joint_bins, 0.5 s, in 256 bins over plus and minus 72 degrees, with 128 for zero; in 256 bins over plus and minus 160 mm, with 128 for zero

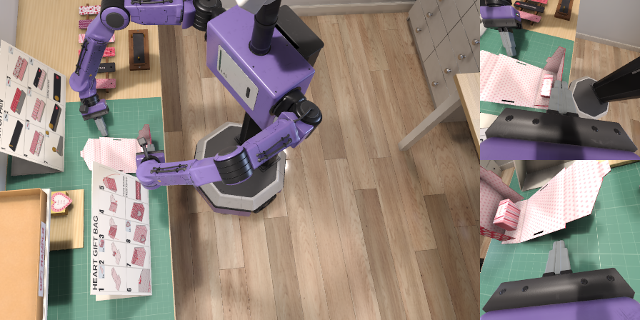R joints 100 34 11 74 53 -54 67, 536 -275 30, 17 70 -69, 92 -36 -14, 0. L joints 109 5 36 82 26 -54 79, 449 -64 147, -36 -63 -69, -87 50 -1, 0. Torso joints 826. Base. Camera 674 524 1638, -29 -23 -93, -78 62 9

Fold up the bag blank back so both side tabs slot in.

128 128 128 128 128 128 128 0 122 121 127 110 133 110 144 0 128 128 128 128
